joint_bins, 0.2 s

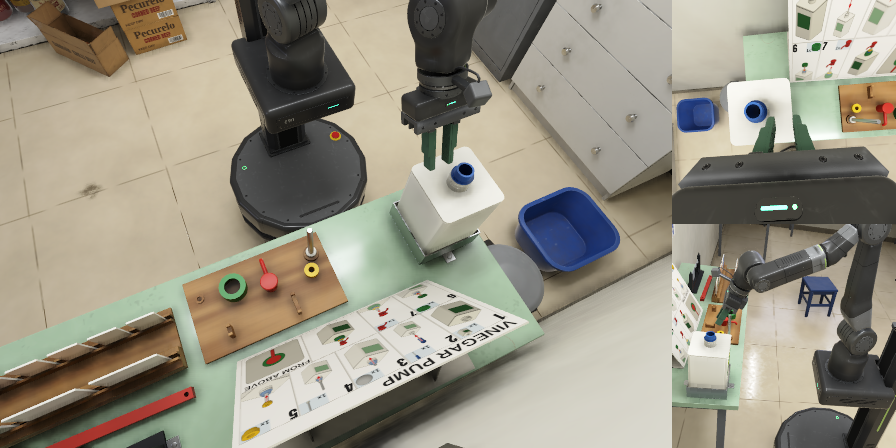R joints -17 19 91 -9 46 22, 572 58 1026, 41 0 -91, 0 -100 0, 24. Torso joints 392. Camera 829 -269 1546, -38 21 -90, 42 91 4

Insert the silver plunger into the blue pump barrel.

144 127 140 128 117 128 56 128
